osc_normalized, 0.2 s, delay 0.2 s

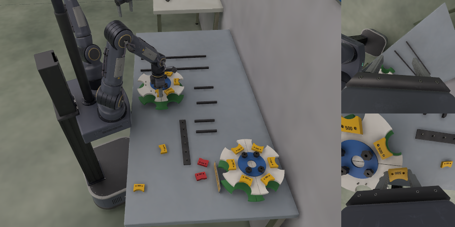R 342 -152 996, 1 -1 -100, -20 -98 1, 50. L 365 387 1222, 0 1 -100, 92 39 0, 81. Base. Camera -81 -1185 2036, 29 61 -74, 90 -44 -1

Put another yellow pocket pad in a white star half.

[-0.055, 0.327, -0.016, 0.000, -0.005, -0.110, 0.31, -0.001, 0.002, 0.000, 0.000, 0.000, 0.000, -0.48, 0.000, 0.000, 0.000]
